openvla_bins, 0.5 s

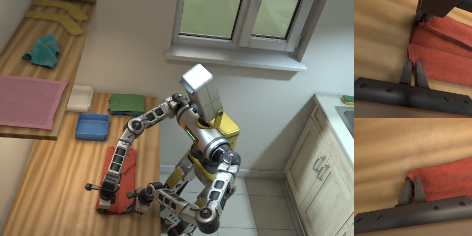R -347 421 1656, -30 69 66, -4 -70 71, 8. L -225 429 1671, -62 56 55, -4 -72 69, 9. Base. Camera 2226, 14 -75 -64

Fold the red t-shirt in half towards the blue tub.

129 127 129 127 128 128 12 127 127 129 129 128 128 13 128 128 128
